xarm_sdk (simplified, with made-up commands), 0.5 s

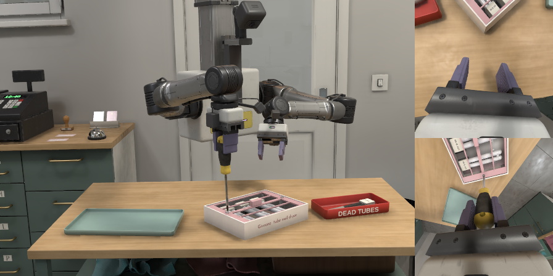R 661 -436 225, 0 0 -100, 100 -1 0, 31. L 483 -132 126, 42 -49 -76, -76 -65 0, 56. Base. Camera 1675 -1148 496, -82 53 -19, 55 84 -3
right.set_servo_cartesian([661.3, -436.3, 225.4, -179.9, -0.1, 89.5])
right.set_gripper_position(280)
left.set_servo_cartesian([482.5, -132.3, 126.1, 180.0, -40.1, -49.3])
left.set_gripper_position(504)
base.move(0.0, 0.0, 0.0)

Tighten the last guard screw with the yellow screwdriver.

right.set_servo_cartesian([662.0, -436.3, 218.3, -180.0, 0.1, 105.7])
right.set_gripper_position(194)
left.set_servo_cartesian([482.7, -132.3, 126.1, 180.0, -40.1, -49.3])
base.move(-0.1, 0.0, 0.0)
